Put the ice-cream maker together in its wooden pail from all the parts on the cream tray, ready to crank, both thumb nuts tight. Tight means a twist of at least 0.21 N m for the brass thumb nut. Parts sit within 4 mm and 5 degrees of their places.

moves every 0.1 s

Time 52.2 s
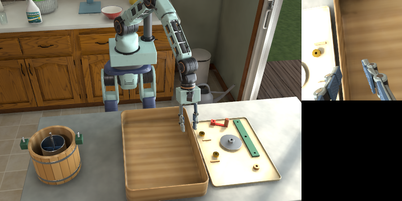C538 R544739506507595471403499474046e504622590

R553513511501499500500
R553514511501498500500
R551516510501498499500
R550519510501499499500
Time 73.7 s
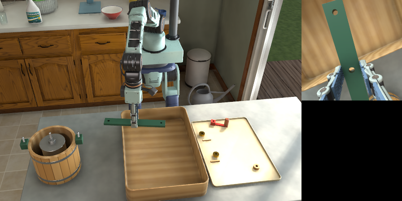C538 R477715490500600499498499400035e486631578

R455486489499487500500
R463489490500489501500
R474491492500492501500
R485493495499496501500
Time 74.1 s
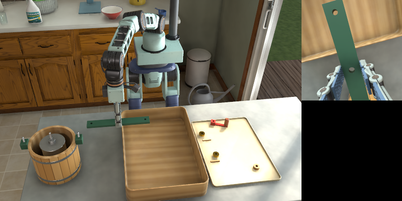C538 R463711486500600500512500401035e479642574

R494495499
hold
R500498500500500500500
R500498500
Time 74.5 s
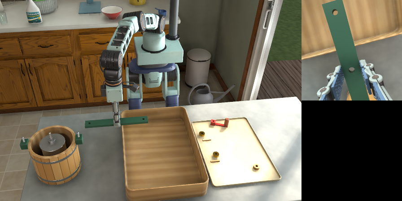C538 R462711486499600499513499401035e479643573

hold
hold
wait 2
R500497501
hold
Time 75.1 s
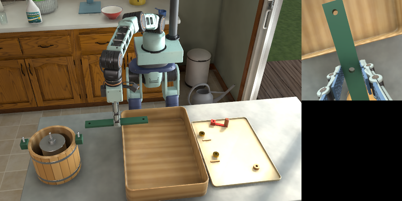C538 R462711486499600499513499401035e479643573

hold
R500498501500499500500
hold
B500499500
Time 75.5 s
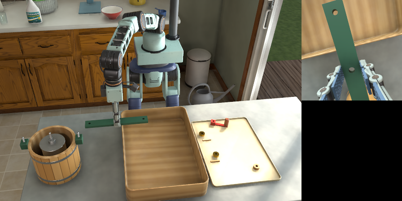C538 R462711486499600499514499401035e479643573

B500496500
R500497500 B500491500
B500487500
B500483500
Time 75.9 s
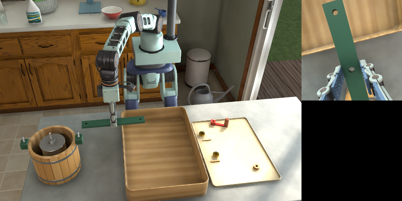C538 R457711486499600499514499401035e476643573

B500479500
B500475500
B500472500
R500498501 B499469500
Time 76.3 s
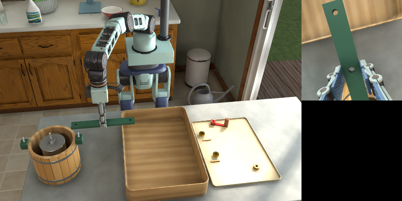C538 R446711484499600499514499401035e465643571

B499467500
B500465501
B500464501
B500463500
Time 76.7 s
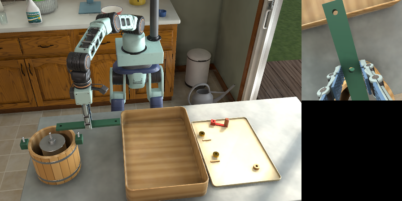C538 R431711482499600499514499401035e450643569

B500462500
B500463500
B500464500
B499466500
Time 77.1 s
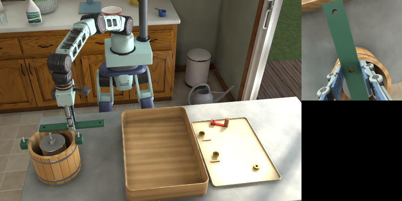C538 R415711480499600499514499401035e434643567

B499467500
B500469500
B500473501
B500476501
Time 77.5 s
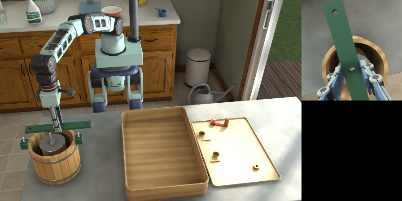C538 R402711478500600499514499401035e420643565

B500479500
B500483500
B500487500
B500492500
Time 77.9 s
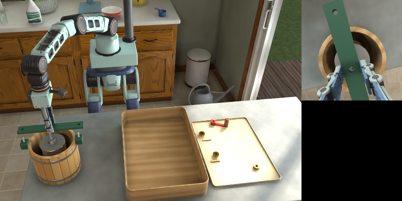C538 R395711477499600499514499401035e413643564

B500496500
hold
hold
hold
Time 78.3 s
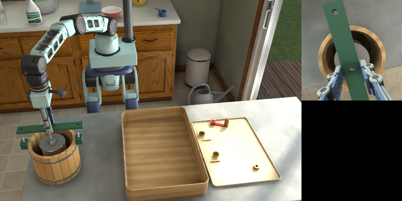C538 R395711477499600499514499401035e412643564

hold
R497503500
R495508500501501500500
R495511500
R497510500
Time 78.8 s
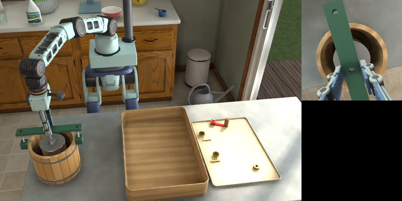C538 R393715477500600500513500401035e411646563

R499507501500500501500
R500506501
R501505501
R500505501
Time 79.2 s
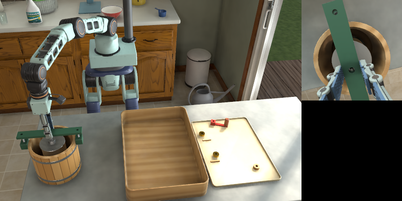C538 R393718477499600500513501401035e411646563

R500504501
R500503501
R500501501
hold
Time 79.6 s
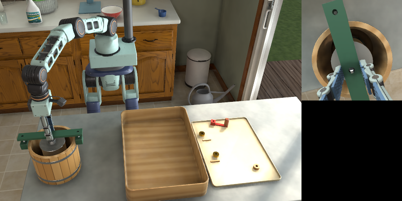C538 R393721477499600500513501401035e411646563

hold
R500497500
hold
hold
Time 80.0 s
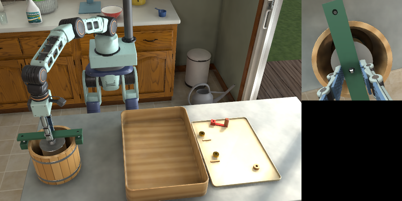C538 R393721477499600500513501401035e411646563

R500501501
R500504501
R500506500
R500507500
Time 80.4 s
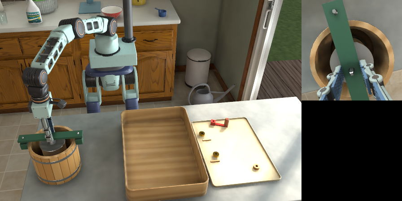C538 R393724477499600500513501401035e410647563

R500506500
R500504500
hold
hold
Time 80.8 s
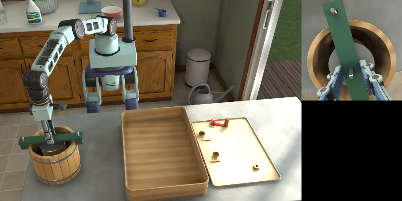C538 R393726477499600500513500401036e410648563

R500498501
hold
hold
R500500500500500500510
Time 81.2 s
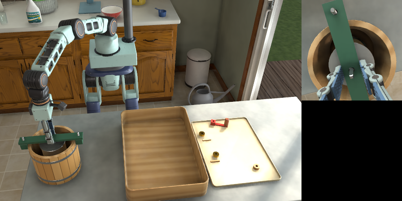C538 R393726477499600500513500401035e410647563

hold
R500500501
hold
hold
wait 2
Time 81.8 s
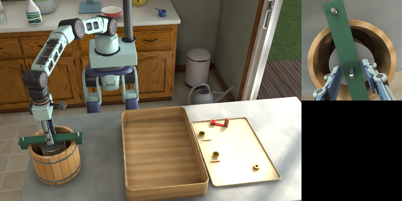C538 R393726477499600500513500401046e410647563

hold
R500501500
hold
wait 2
R500492500500500500490
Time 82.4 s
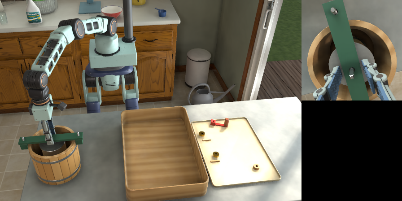C538 R393726477499600500513500401046e410647563

R501483500
R505472501
R510467503
R522473507500499500500
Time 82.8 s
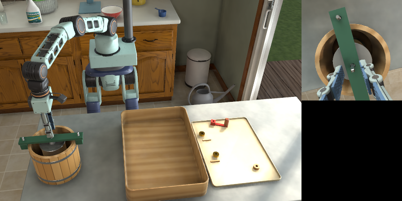C538 R394717477499600500513500401036e412643564

R535486511500498500500
R544496514500498500500
R548500516500498500500
R550503517500498500500
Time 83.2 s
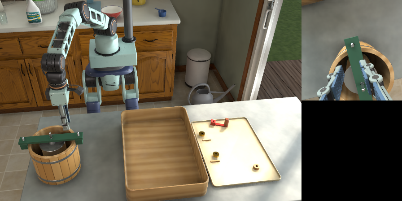C538 R413712483499600500516500401036e418629570

R550504516500498500500
R550505516501498500500
R550507516501498499500
R550508516500498499500
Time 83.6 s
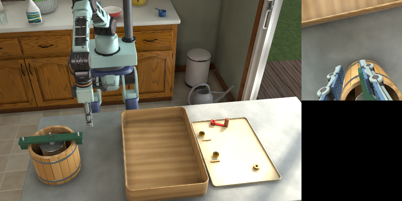C538 R435714490499600500519500402036e427621574

R550509517500498500500
R549510516500497500500
R549512516
R548512515500498499500
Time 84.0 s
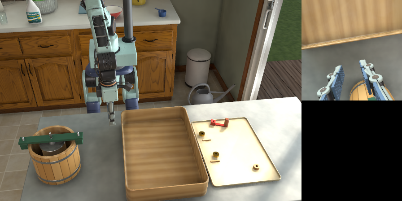C538 R458719497499600499522500403036e436618577

R548512516500498500500
R548512516500498500500
R549512516500498500500
R548512515500498499500
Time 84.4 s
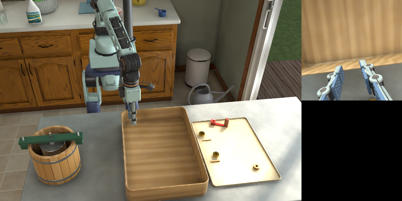C538 R479724504499600499525499403036e446619577

R549512516501497499500
R549512516
R549512515500498500500
R548512516499498500500
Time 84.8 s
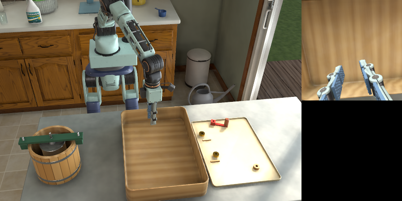C538 R501730510499600500529500404036e457623576

R549512516499498500500
R549512516500498499500
R549513516500497499500
R549513516
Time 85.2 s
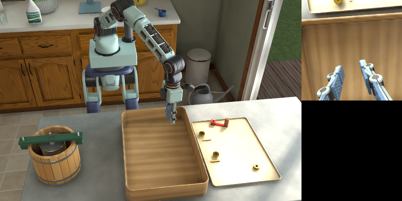C538 R523735517499600499532500405036e469630576

R550512516500498500500
R549512516500498500500
R547513516499498499500
R546512515499498499500
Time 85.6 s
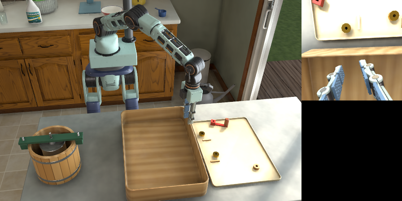C538 R545741524499600499535500406036e483640578

R544513514500498499500
R537522511500498499500
R526531508
R514535504
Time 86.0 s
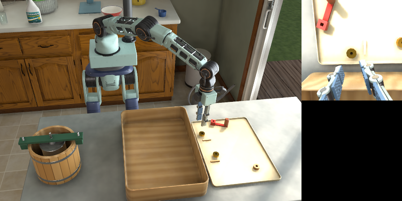C538 R561750529499600499537500407036e494655580

R505534501
R501525500
R500516500
hold
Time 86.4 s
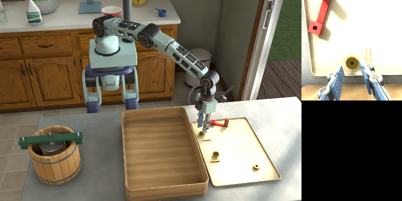C538 R562761529500600499537499407036e496663580

R499502500
R500500499
hold
hold
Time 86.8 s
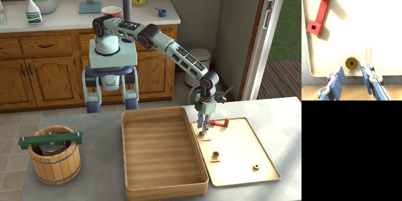C538 R562762529500600499537499407036e496663580

R500501500500498500500
R501503500500495500500
R501506500500491500500
R501507501500489500500
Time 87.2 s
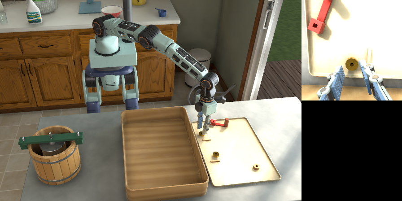C538 R562764529500600499544499410036e497664580

R502507500500489500500
R502507500500490500500
R501511501500493500500
R501513500
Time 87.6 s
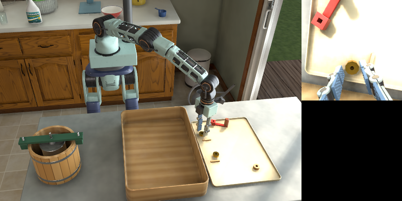C538 R563767529500600499557499418036e497668580

R500511500500499500500
R500507500
R500503499
hold
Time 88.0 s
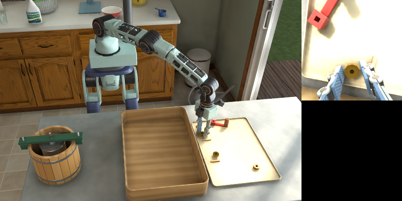C538 R563771529500600499557500418036e498671580

hold
hold
R500501500500500500490
R500501500500500500490
R500501500500500500466
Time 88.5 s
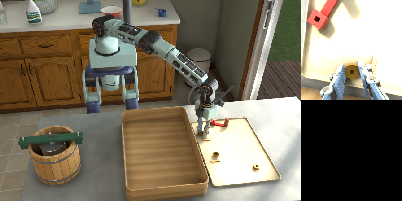C538 R563771529500600499557499418028e497671580

hold
hold
hold
R500499500
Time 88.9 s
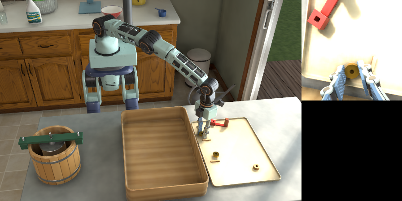C538 R563771529500600499557500418027e497671580

R500493500
R499483500
R498467499500499500500
R495455498500497500500
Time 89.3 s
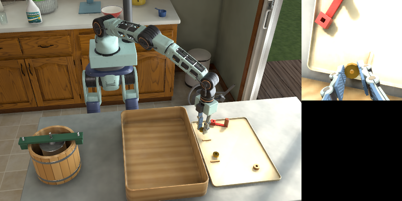C538 R563760529500600499558499419027e496664579

R490452497500496500500
R483456495500495500500
R472465490501495500500
R462475486501495501500
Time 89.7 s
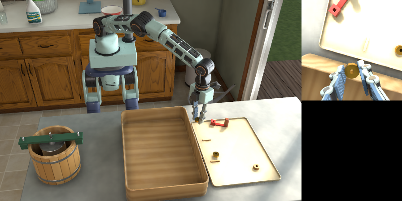C538 R555744527500600498564499423027e488647578

R456482484501495501500
R453485484501495500500
R452487483500495500500
R452487483500495501500
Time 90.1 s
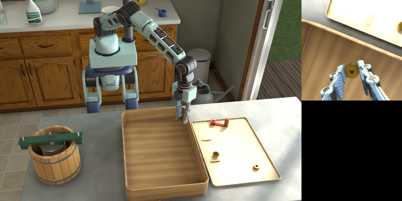C538 R532737519500600499570499429027e474635575

R453487483501495501500
R452487483500495500500
R451486483500495500500
R452486483500495501500
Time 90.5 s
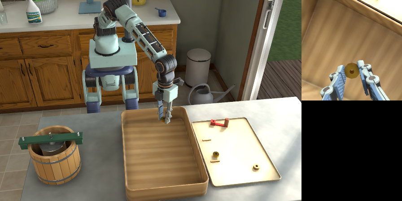C538 R510731512500600499576499435027e460627574

R453487483501495501500
R452487483501495501500
R452486483500495500500
R451486483500495500500
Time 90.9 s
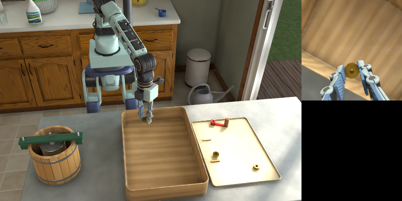C538 R489725504500600499581500441027e447623574

R453487483500495500500
R453487482500495500500
R452487483500495501500
R452487483500495501500
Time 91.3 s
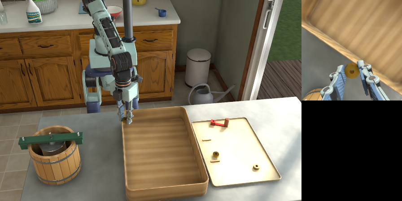C538 R467719497500600500585500447027e436621574

R453487483500495500500
R451487483500495500500
R451487483500494500500
R452486482500494501500
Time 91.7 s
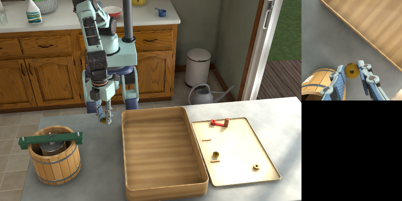C538 R446713490500600500589500455027e427623573

R452486482500495501500
R455488484500495500500
R459489486500496500500
R465491487499497501500
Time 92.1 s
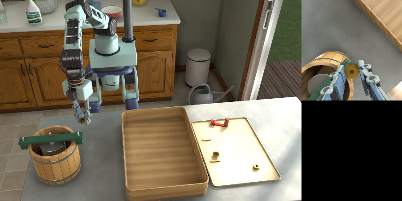C538 R426708483500600500592500461027e419628570

R477494491499497501500
R486496495
R494498498
hold
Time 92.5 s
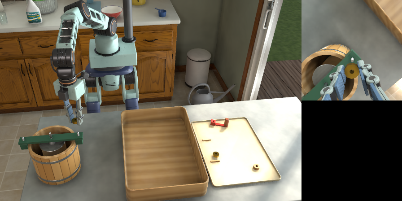C538 R421706481499600500593500463027e417631569

hold
hold
R501508499
R501517499
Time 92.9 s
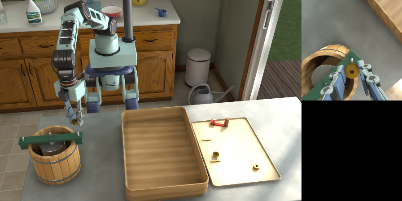C538 R421709481499600500593501463027e417631569

R500524499
R499525499
R500521500
R500514500
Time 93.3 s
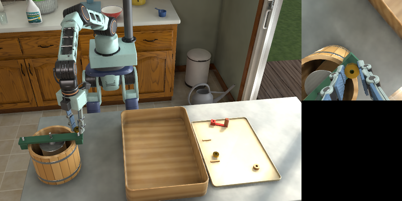C538 R421718481499600500593501463027e417634568

R500509500
R499507500
R500508500
R500507500
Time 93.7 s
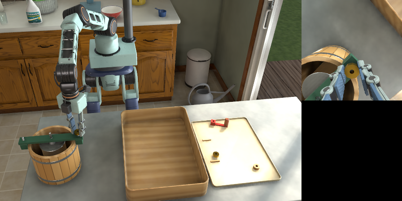C538 R421722481499600500593501463027e416635567

hold
hold
R500501500500523500500
R500501500500545500500
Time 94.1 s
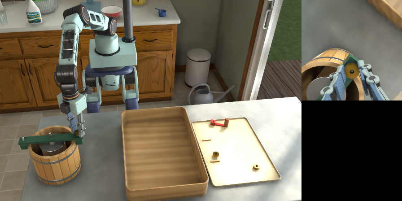C538 R421722481499600500582500442027e417635567

R500501500500552500500
R500501500500554500500
R500501500500554500500
R500501500500554500500
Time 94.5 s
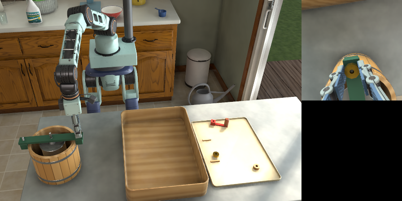C538 R421722481500600500524500403027e421634567

R500501500500554501500
R500501501500554501500
R500501501499555500500
R500500501500554500500
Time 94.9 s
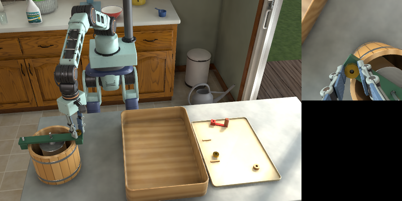C538 R421722481500600499437499423027e425633567

R500500501500553501500
R500500501500553501500
R500500501500553500500
R501500501500554500500
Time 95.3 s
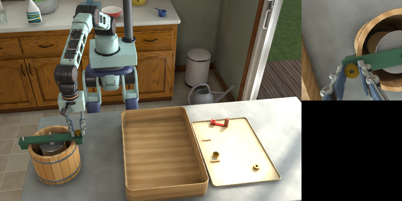C538 R421722480500600499400500493027e429633566

R501500502500553501500
R501500502500554500500
R501500501500553500500
R501500501500553500500
